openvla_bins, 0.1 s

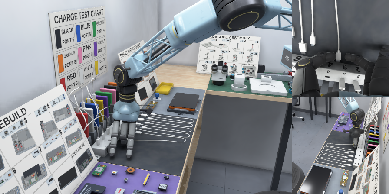R -81 175 1130, -6 93 35, -8 35 -93, 25, tips 0 -25 158, 30 122 159, 0 23 160, -30 125 157. Base. Camera 574, 1 -93 -36

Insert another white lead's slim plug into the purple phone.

128 128 128 128 128 128 41 128 128 128 128 128 128 128 128 128 128 128 128 128 128 128
